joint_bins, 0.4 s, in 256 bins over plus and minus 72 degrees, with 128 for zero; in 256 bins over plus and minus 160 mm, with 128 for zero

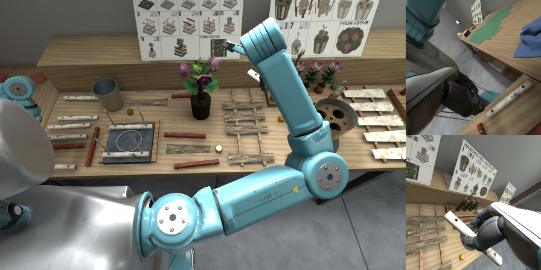R joints 93 76 -49 110 59 -115 64, 435 -489 342, 2 -3 -100, 64 -76 4, 16, tips 16 29 124, 21 60 126, 5 61 126. L joints 96 50 -94 108 122 -107 -120, 338 253 139, -4 0 -100, 100 -2 -4, 27, tips 15 -26 125, 21 -68 125, 4 -68 125. Torso joints 317. Base. Camera 2 -293 787, 51 -1 -86, -2 -100 -1

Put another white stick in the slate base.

184 119 88 116 147 127 115 3 128 128 128 128 128 128 128 128 128 120 140 122 127 114 132 111 71 128 128 128 128 128 128 128 128 128 127 128 128 128
